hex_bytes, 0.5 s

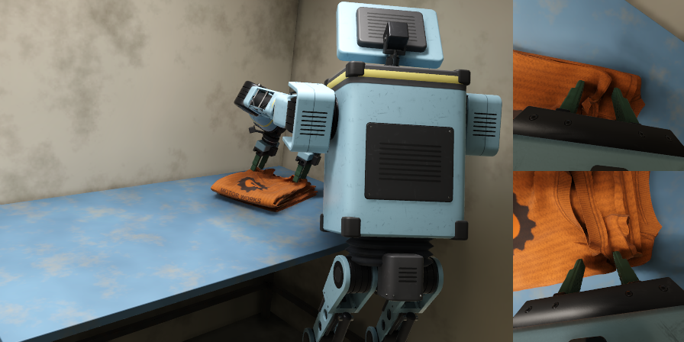R 217 553 1937, -24 96 12, 53 3 84, 52. L 51 553 2050, -29 94 17, 54 2 84, 50. Base. Camera 1437, 2 27 96, 100 -8 0

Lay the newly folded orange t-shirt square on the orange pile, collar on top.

7CA81489B82A80480BAA87CD81388781D7F280AC19800800800
